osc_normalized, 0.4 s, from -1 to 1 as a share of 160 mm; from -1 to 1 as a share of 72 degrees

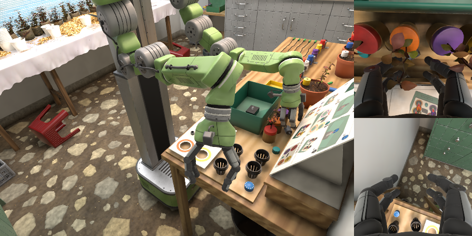R 626 -427 251, 17 -47 -87, -94 -35 0, 61, tips 18 -39 147, 18 39 147, -18 39 147, -18 -39 147. L 682 103 75, 23 -1 -97, 1 100 0, 46, tips 19 31 146, 18 -31 146, -18 -31 147, -18 31 147. Base. Camera 803 -691 707, -55 55 -63, 77 63 -11

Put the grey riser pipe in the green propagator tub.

[0.000, 0.000, 0.000, 0.000, 0.000, 0.000, 0.03, 0.000, 0.000, 0.000, 0.000, 0.000, 0.000, 0.000, 0.000, 0.000, 0.000, 0.000, 0.000, 0.016, -0.006, -0.064, 0.000, 0.000, 0.000, 0.26, 0.000, 0.000, 0.000, 0.000, 0.000, 0.000, 0.000, 0.000, 0.000, 0.000, 0.000, 0.000, 0.000, 0.000, 0.000]
